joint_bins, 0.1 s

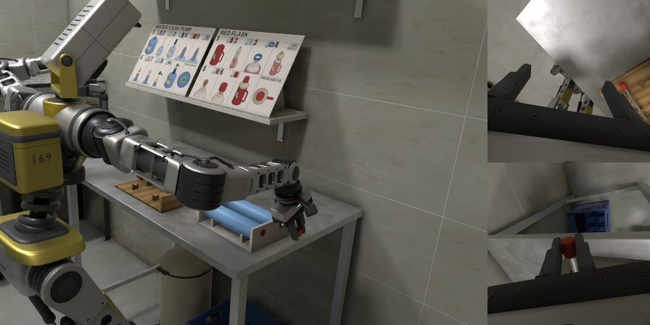R joints 109 97 -117 103 -99 59 102, 403 -517 48, 41 -3 -91, -91 7 -41, 21. L joints -10 101 31 119 -71 102 -112, 320 370 214, 0 0 -100, 55 -84 0, 110. Torso joints 380. Base. Camera -499 -1061 573, 73 61 -31, 65 -76 6

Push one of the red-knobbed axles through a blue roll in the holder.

126 126 129 134 124 128 137 0 128 128 128 128 128 128 128 255 128 128 128 128
